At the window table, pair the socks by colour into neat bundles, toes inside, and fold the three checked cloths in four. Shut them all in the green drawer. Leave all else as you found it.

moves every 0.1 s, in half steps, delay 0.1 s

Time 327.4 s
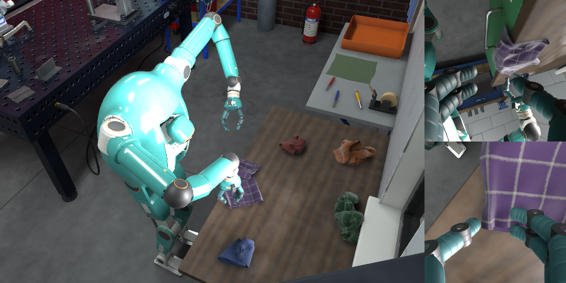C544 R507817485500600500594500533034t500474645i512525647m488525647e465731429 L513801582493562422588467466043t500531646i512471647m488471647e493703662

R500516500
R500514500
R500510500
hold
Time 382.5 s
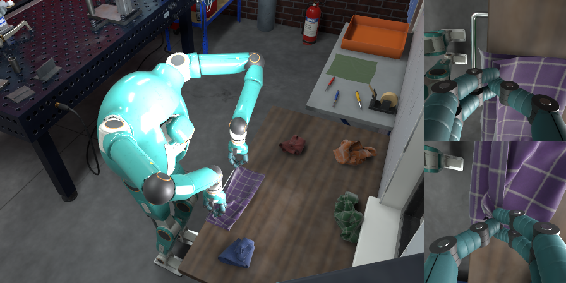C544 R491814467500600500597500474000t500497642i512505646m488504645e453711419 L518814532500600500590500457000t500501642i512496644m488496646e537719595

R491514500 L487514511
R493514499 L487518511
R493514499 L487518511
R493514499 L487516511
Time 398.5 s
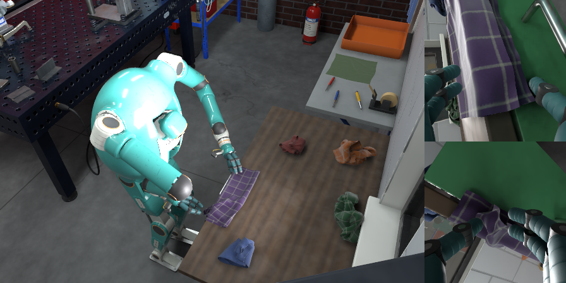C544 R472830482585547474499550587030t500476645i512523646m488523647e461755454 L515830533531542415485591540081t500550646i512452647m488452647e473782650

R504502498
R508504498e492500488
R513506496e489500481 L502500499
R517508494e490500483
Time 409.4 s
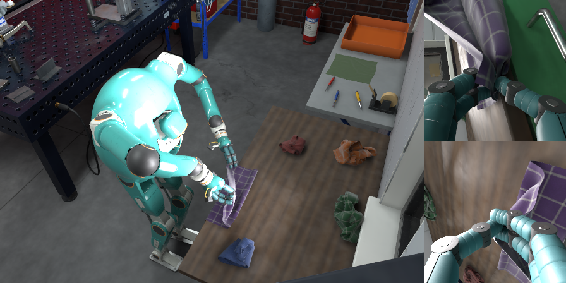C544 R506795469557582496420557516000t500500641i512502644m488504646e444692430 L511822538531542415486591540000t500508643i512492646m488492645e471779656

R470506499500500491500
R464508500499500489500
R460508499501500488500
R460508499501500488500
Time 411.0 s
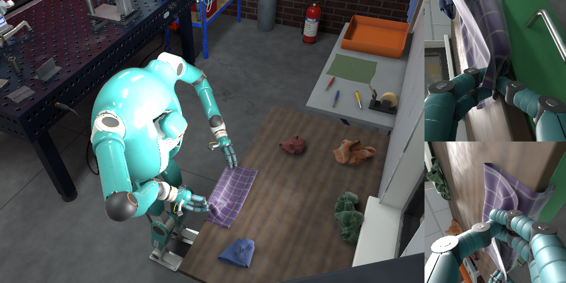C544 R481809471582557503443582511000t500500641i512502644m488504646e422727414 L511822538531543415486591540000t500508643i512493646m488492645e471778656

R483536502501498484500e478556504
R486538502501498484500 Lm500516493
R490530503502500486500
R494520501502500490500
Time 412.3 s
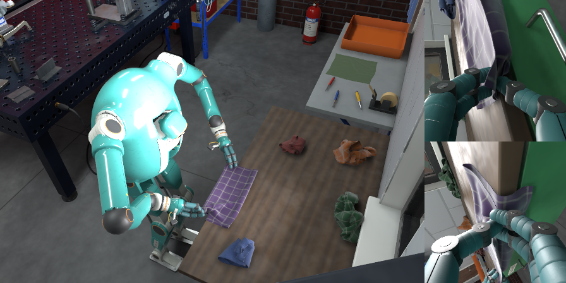C544 R476820473590543501457588519000t500500641i512502644m488504646e416745416 L511822538531543415486591540000t500509644i512493646m488491646e471778656

R499504516515518504500t500509495i500491495m500489494
R500502509512514501500t500497501i500501500m500499499
R498502505509510500500t500488504i500509502m500508501
R498500501507506501500t500488504
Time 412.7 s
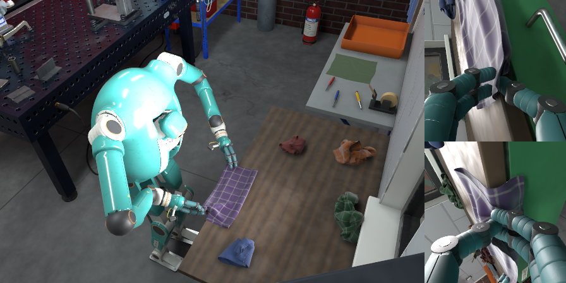C544 R476821475589545495458585533000t500499642i512504645m488504646e417751418 L511822538531542415486591540000t500509644i512493646m488491646e471778656

R497500499507504501500t500483504i500510501m500512501
R497500499506504499500t500492502i500505501m500506501
R496500502504504500500t500493500i500507500m500507500
R498500501504504500500m500503500
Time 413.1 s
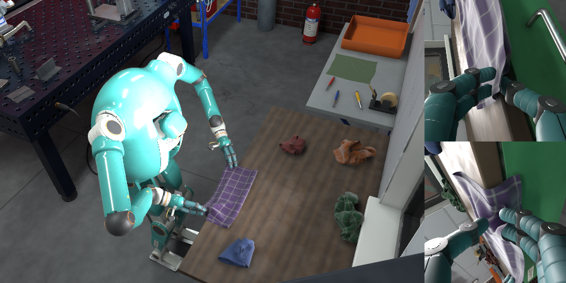C544 R476821475589546494460583539013t500484646i512513647m488515647e416751418 L511822538531542415486591540000t500509644i512493646m488491646e471778656

R497500499507504501500t500495500i500507500m500505500
R497500499507506501500t500497500i500504500
R497500499504506500500t500495500i500506500m500505500
R496500500504504500500i500504500m500504500e503500501
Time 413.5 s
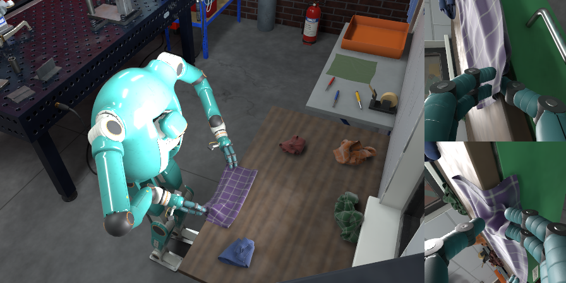C544 R475821475588547493461581544023t500479646i512520646m488519647e415752418 L511822538531542415486591540000t500509644i512493646m488491646e471778656

R482496495507504501500t500497500i500504500m500504500
R471492490508504503500t500497500i500503500m500503500
R464494486508504503500t500498500
R464494486508504503500m500502500
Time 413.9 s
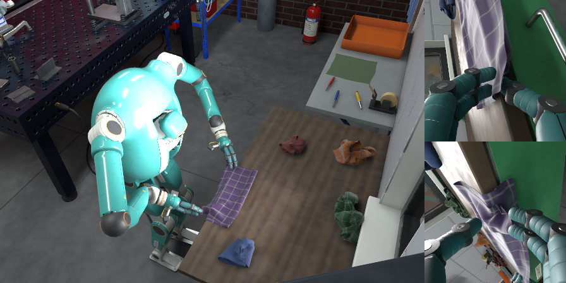C544 R471820474587548492461578549032t500475646i512524647m488524647e412751417 L511822538531542415486591540000t500509644i512493646m488491646e471778656

R472494487507504501500m500501500
R480496492505502502500
R489498496
hold
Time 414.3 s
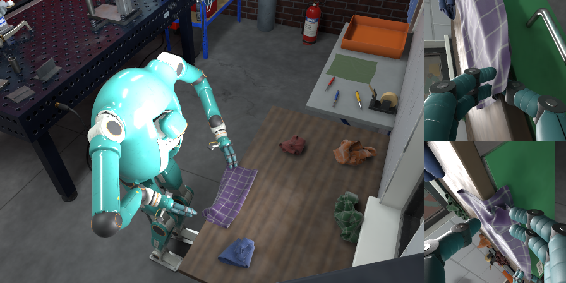C544 R465819472586550493461575553034t500474646i512525647m488525647e406748415 L511822538531542415486591540000t500509644i512493646m488491646e471778656

hold
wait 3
R505494497506504504500m500499500
R510488493511508510500
R518480487518510518500t500504499i500497499m500496499
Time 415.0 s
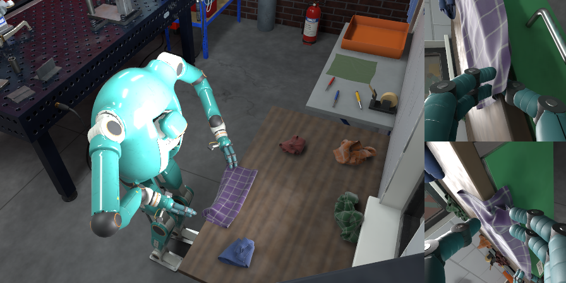C544 R465819471585551493461573555034t500474646i512525647m488525647e406746414 L511822538531543415486591540000t500509644i512493646m488491646e471778656

R522474485524512522500t500503500i500497500m500497500
R521474488524512522500t500505499i500496499m500496499e513436489
R517478490520512519500t500512496i500491498m500491497e523436493
R519480493519512517500t500502500i500499500m500498500e558424501
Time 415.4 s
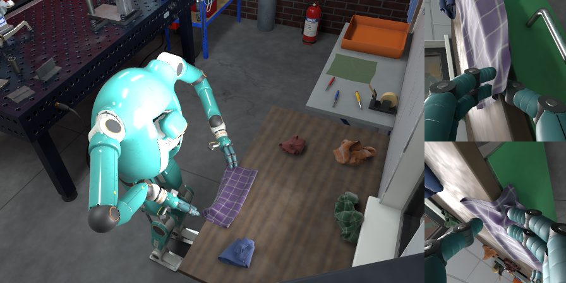C544 R469814469576564494456558569027t500477645i512522646m488522646e408735412 L511822538531542415486591540000t500509644i512493646m488491646e471778656

R521484499519514515500t500497501i500501501m500502501e591418514
R523486502516518515500e587432520
R524486504514522515500t500497501i500501501m500502501e557452517
R526486508517524516500e538464515
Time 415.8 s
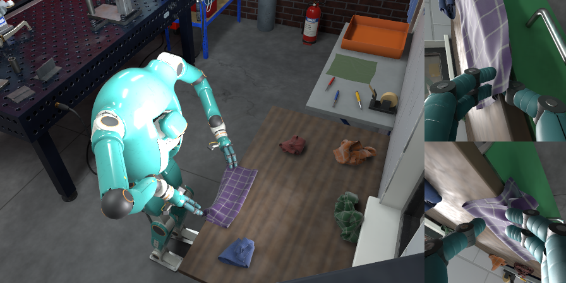C544 R473810468568573496459543581024t500479645i512520646m488520646e423719414 L511822538531542415486591540000t500509644i512493646m488491646e471778656

R529484508519526517500e533466513
R531484509522528518500e529464515
R533486508522528518500
R533482508519526517500
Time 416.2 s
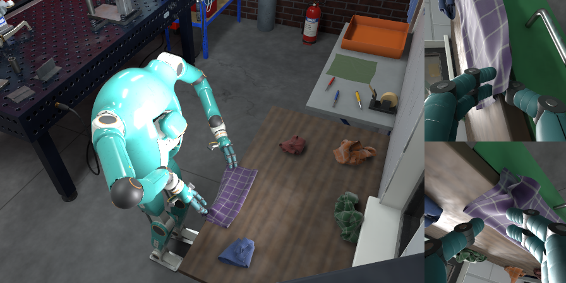C544 R479808470556582495472526592026t500478645i512521647m488521647e430712417 L511822538531543415485590540000t500509644i512493646m488491646e471778656

R529486508520526519500
R530484508520528519500
R532486511519530517500
R532488516518530514500
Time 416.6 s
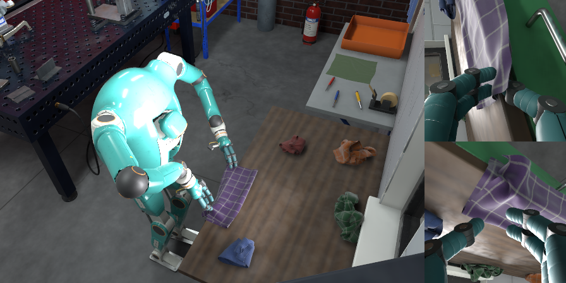C544 R486804472544590497489508599025t500478645i512521647m488521647e435704421 L511822538531543415486591540000t500509644i512494646m488491646e471778656

R532490520517532512500
R531494527513534509500
R534496533511536508500
R534496534511536508500
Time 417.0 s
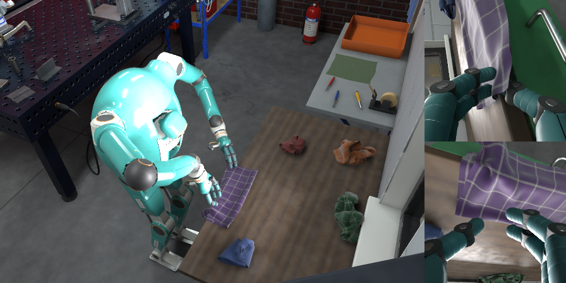C544 R493802476535594499514496599025t500478645i512521647m488521647e442702425 L511822538531543415486591540000t500509644i512494646m488491646e471778656

R534496534510536506500e542502531
R532496534510536506500e540504532
R534496533510536506500e537506531
R534498533510536506500
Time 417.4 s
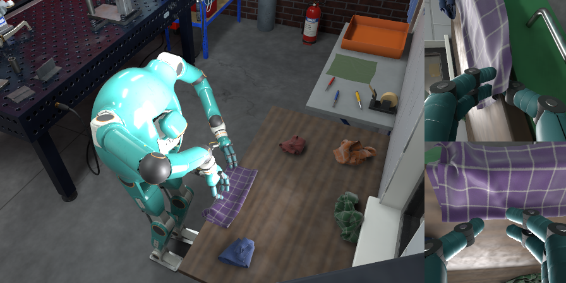C544 R500801484529596497541491591025t500478645i512521647m488521647e451703432 L511822538531542415486591540000t500509644i512494646m488491646e471778656

R534496533510536506500
R534496533511536508500
R534496533511536508500
R534496533510536506500
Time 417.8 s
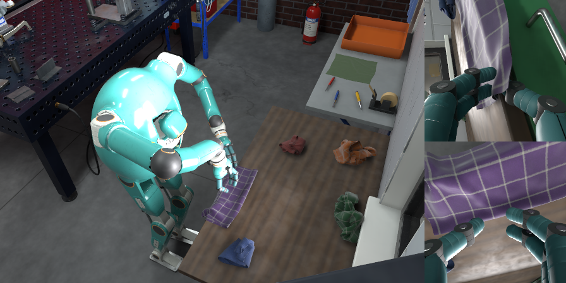C544 R507801491522597497565488575025t500478645i512521647m488521647e459706439 L511822538531543415486591540000t500509644i512494646m488491646e471778656

R534500534509536505500
R533504535509536505500
R530508534507536505500
R530510534504538505500e530514543
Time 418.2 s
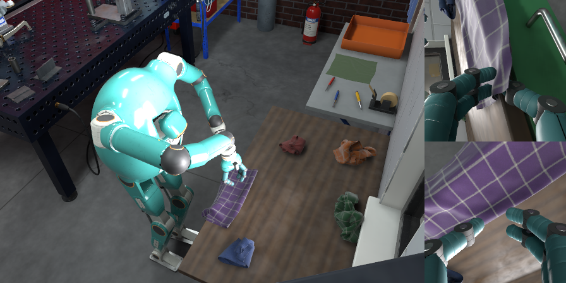C544 R514801499517599498583487554025t500478645i512521647m488521647e465709446 L511822538531543415486591540000t500509644i512494646m488491646e471778656

R530512534503538505500e531514545
R530512534504538505500e528518544
R530514534504538505500
R532510534504538505500
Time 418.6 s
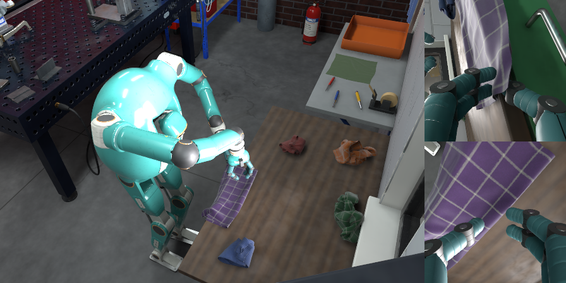C544 R520803506511599497596490527025t500478645i512521647m488521647e471713455 L511822538531543415485590540000t500509644i512494646m488491646e471778656

R530514534504538505500
R530512534504538505500
R531512536504536505500
R530512534504536505500
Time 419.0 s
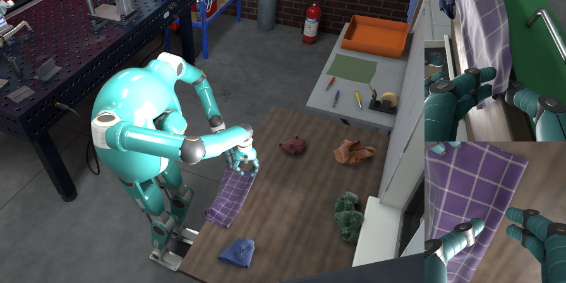C544 R527806514506600497600494498025t500478645i512521647m488521647e475719465 L511822538531543415486590540000t500509644i512494646m488491646e471778656

R530514534504538505500
R530512534503538505500
R528510531502532504500
R520508524503526501500
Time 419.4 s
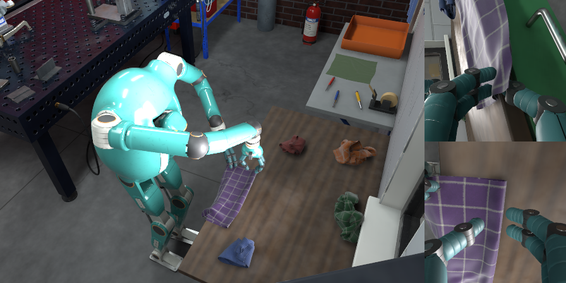C544 R533809522501600499595498470025t500478645i512521647m488521647e478725477 L511822538531543415486590540000t500509644i512494646m488491646e471778656

R513506514503516501500
hold
hold
hold
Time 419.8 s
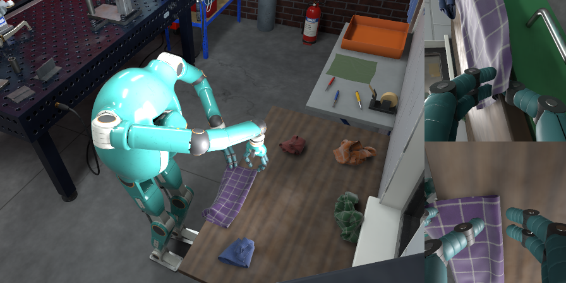C544 R536810525500600500591500458025t500478645i512521647m488521647e479728484 L511822538531543415486591540000t500509644i512494646m488491646e471778656

R499510503
R499522503
R498536505e499516516
R499542507
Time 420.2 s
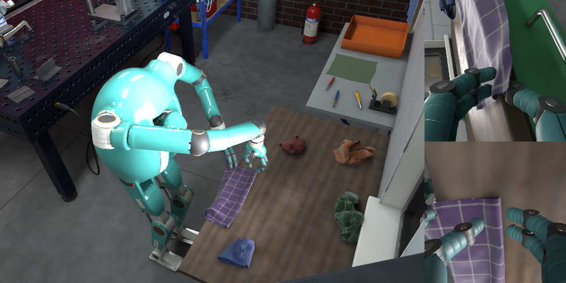C544 R536812525500600500591500458025t500478645i512521647m488521647e479729484 L511822538531542415486591540000t500509644i512494646m488491646e471778656

R498534505
R499524503
R502514499
R500510500
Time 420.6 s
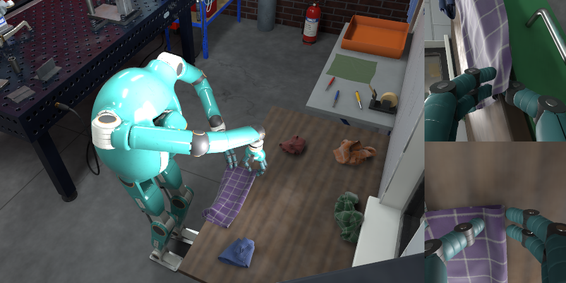C544 R536819527500600500591500458025t500478645i512521647m488521647e478733488 L511822538531543415486591540000t500509644i512494646m488491646e471778656

R500506500
hold
hold
R498502501t500503500i500498500m500497500
R496502502t500504499i500496499m500496499
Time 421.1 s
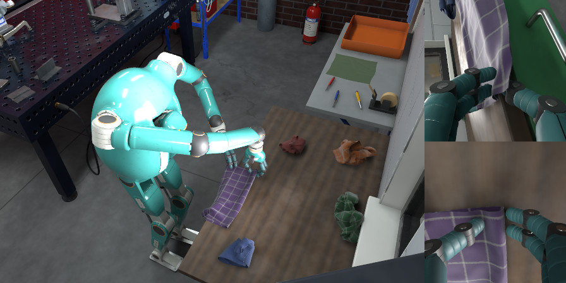C544 R536821526500600500591500458025t500478645i512521647m488521647e478734488 L511822538531542415486591540000t500509644i512494646m488491646e471778656

R496502502t500502500i500497500m500497500
R496502502t500503499i500497499m500496499
R496502502t500511496i500491497m500491497
Rt500520492i500484494m500484494
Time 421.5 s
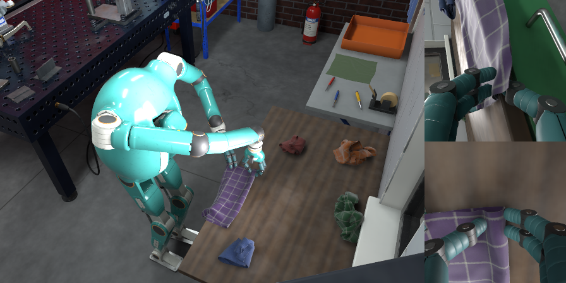C544 R535821527500600500591500458018t500482644i512517646m488517646e478734487 L511822538531543415486591540000t500509644i512494646m488491646e471778656

R498500501t500520490i500483493m500484493
R496500502t500515493i500487495m500487495
R496500502t500512494i500489496m500490496
hold
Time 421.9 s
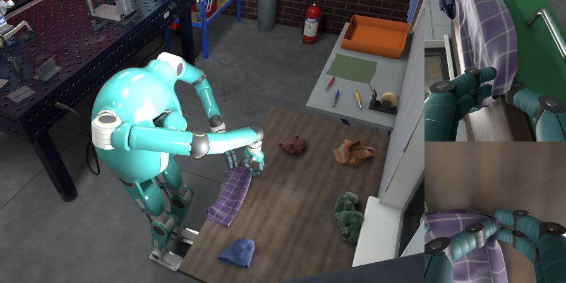C544 R534821527500600500591500458000t500494640i512507643m488507643e478734487 L511822538531542415486591540000t500509644i512494646m488491646e471778656

R496500502t500513494m500489496
hold
Ri500489496
R498500501500502500500t500514493i500488495m500488495
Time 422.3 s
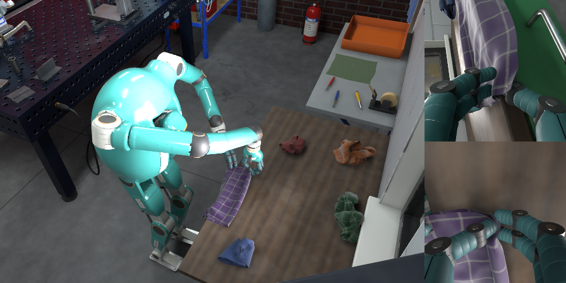C544 R533821528500600500591500458000t500494641i512507644m488507644e478734486 L511822538531542415486591540000t500509644i512494646m488491646e471778656

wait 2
Ri500487495m500487495
hold
Rt500515492i500487494m500487494
Ri500487494m500487494
Rt500516492
L500498500
R499494498502500499500 L499492498501502497500
